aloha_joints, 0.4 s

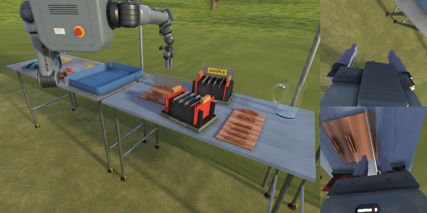R joints 86 25 -119 41 -65 21 -135, 631 -362 1108, 0 1 -100, 92 -40 0, 36. L joints -10 -3 27 113 10 -103 -37, 321 419 1027, 0 0 -100, 0 -100 0, 94. Torso joints 684. Base. Camera -942 -562 1592, 87 15 -48, 17 -99 0
[-0.176, -0.048, 0.473, 1.965, 0.177, -1.790, -0.646, 1.00, 1.501, 0.444, -2.083, 0.721, -1.143, 0.360, -2.360, 0.38, 0.684, 0.000, 0.000, 0.000]

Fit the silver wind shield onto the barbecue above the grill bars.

[-0.179, -0.049, 0.472, 1.967, 0.177, -1.789, -0.646, 1.00, 1.501, 0.446, -2.084, 0.723, -1.144, 0.360, -2.360, 0.38, 0.684, 0.025, 0.057, 0.000]
